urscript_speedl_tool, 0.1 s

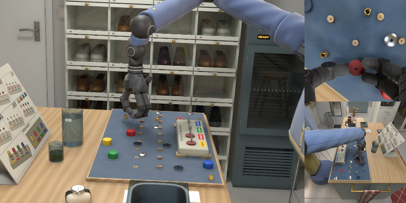R -51 562 1668, -1 100 0, 63 0 -78, 23, tips 0 -23 158, 15 22 160, -15 23 160. Camera 610, 1 29 96, 100 -4 0

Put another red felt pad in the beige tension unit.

speedl(in_tool([0.064, 0.188, -0.083, 0.00, 0.00, 0.00]), a=5)
rq_move(242)
set_thumb([0.000, 0.000, 0.000])
set_index([0.000, 0.000, 0.000])
set_middle([0.000, 0.000, 0.000])
